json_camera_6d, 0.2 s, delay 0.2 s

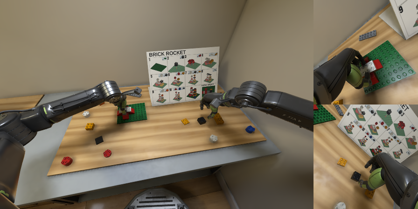R 237 36 563, -1 69 72, -32 -68 66, 27, tips 15 17 124, 15 76 126, 7 43 74, -10 40 66, -21 39 60. L -173 31 642, 3 76 65, 20 63 -75, 17, tips 16 -23 108, 17 -65 109, 6 -45 63, -10 -43 56, -22 -42 50. Base. Head -2 46. Camera 524, 0 -69 -72
{"right": {"position": [0.237, 0.036, 0.563], "rotation": [-0.947, 0.225, -0.228, -0.321, -0.683, 0.656], "gripper": 0.027, "thumb": [0.015, 0.017, 0.124], "index": [0.015, 0.076, 0.126], "middle": [0.007, 0.043, 0.074], "ring": [-0.010, 0.040, 0.066], "little": [-0.021, 0.039, 0.060]}, "left": {"position": [-0.173, 0.031, 0.642], "rotation": [0.979, -0.154, 0.134, 0.201, 0.633, -0.748], "gripper": 0.017, "thumb": [0.016, -0.023, 0.108], "index": [0.017, -0.065, 0.109], "middle": [0.006, -0.045, 0.063], "ring": [-0.010, -0.043, 0.056], "little": [-0.022, -0.042, 0.050]}, "base": [0.000, 0.000, 0.000], "head": [-0.034, 0.801]}

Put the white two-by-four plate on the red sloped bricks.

{"right": {"position": [0.237, 0.036, 0.563], "rotation": [-0.948, 0.224, -0.226, -0.318, -0.684, 0.656], "gripper": 0.027, "thumb": [0.015, 0.018, 0.124], "index": [0.015, 0.076, 0.126], "middle": [0.007, 0.043, 0.074], "ring": [-0.010, 0.040, 0.066], "little": [-0.021, 0.039, 0.059]}, "left": {"position": [-0.175, 0.033, 0.646], "rotation": [0.979, -0.153, 0.135, 0.202, 0.632, -0.748], "gripper": 0.001, "thumb": [0.014, -0.028, 0.104], "index": [0.019, -0.054, 0.103], "middle": [0.007, -0.045, 0.063], "ring": [-0.011, -0.043, 0.056], "little": [-0.022, -0.042, 0.050]}, "base": [0.000, 0.000, 0.000], "head": [-0.033, 0.801]}
